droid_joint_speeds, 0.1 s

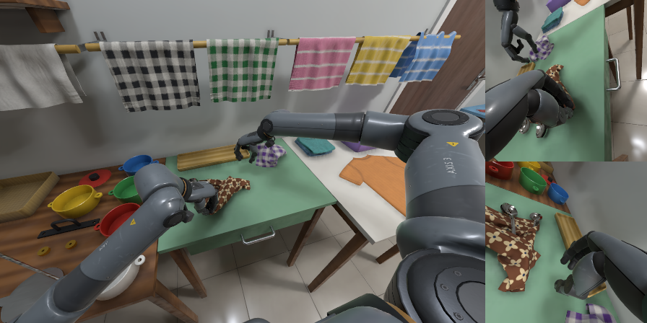R joints 81 73 -86 97 110 -37 -18, 646 -199 879, 3 5 -100, 64 77 6, 30, tips 17 24 123, 26 71 124, 6 70 124, -13 40 67. L joints 31 32 -41 129 43 -87 15, 454 -7 857, -2 4 -100, -57 82 5, 0, tips 17 -44 122, 24 -57 124, 6 -55 123, -14 -43 57. Torso joints 554. Base. Head -17 40. Camera 131 -26 1319, 73 -23 -64, -30 -95 0

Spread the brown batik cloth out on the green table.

[-0.20, -0.31, 0.29, -0.18, 0.16, -0.24, -0.46, 0.72, 0.000, 0.022, 0.000, 0.000, 0.000, 0.000, 0.000, 0.000, 0.000, 0.000, 0.000, 0.000, 0.01, 0.00, 0.00, 0.01, 0.01, -0.01, 0.01, 1.00, 0.000, 0.000, 0.000, 0.000, 0.000, 0.000, 0.000, 0.000, 0.000, 0.000, 0.000, 0.000, -0.005, 0.000, 0.000, 0.00, 0.00, 0.00]
